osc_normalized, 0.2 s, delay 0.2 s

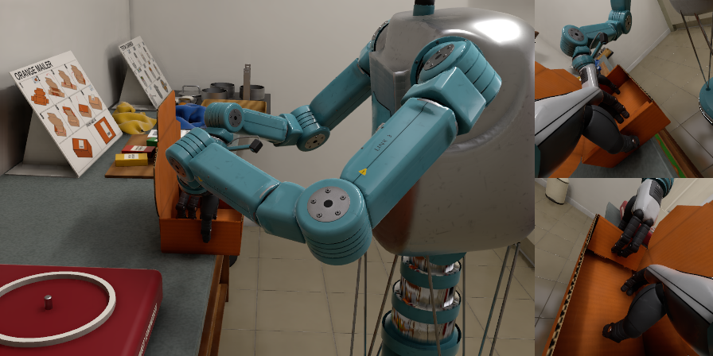R 497 -27 817, 1 1 -100, 48 88 1, 69, tips 15 3 124, 21 87 126, 4 88 125. L 470 104 847, 1 -8 -100, -2 100 -8, 37, tips 15 -21 124, 21 -72 125, 4 -73 125. Base. Camera 361 1126 1317, 0 -94 -33, -100 -1 4

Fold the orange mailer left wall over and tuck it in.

[0.000, 0.000, 0.000, 0.000, 0.000, 0.000, -0.41, 0.000, 0.000, 0.000, 0.000, 0.000, 0.000, 0.000, 0.000, 0.000, -0.002, 0.026, -0.024, 0.137, 0.009, -0.018, 0.64, 0.003, -0.036, -0.008, 0.000, 0.027, -0.007, 0.000, 0.015, -0.004, 0.000, 0.000, 0.000]
